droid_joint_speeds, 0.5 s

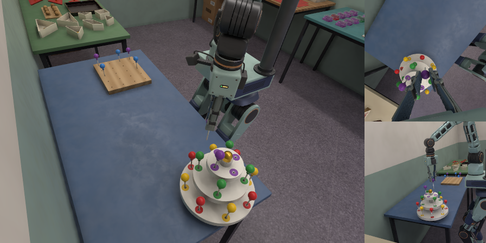R joints -71 15 -27 110 5 57 80, 324 308 271, 2 -4 -100, -61 -79 2, 24. Torso joints 381. Base. Camera 648 637 701, -40 -59 -70, -86 51 7

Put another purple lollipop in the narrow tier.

[-0.06, 0.11, 0.07, -0.22, 0.02, 0.11, 0.15, 0.85, 0.000, 0.000, 0.000, 0.000]
